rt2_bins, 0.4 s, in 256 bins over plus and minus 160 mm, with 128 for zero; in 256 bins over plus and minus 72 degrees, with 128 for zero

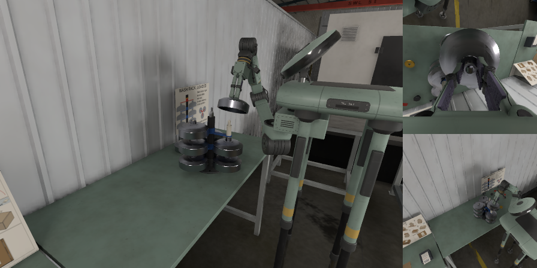R 424 65 393, 0 41 -91, -1 91 41, 28. Base. Camera 18 1050 568, 49 -81 -33, -85 -52 2

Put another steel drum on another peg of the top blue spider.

0 130 134 89 127 129 127 223 128 128 128
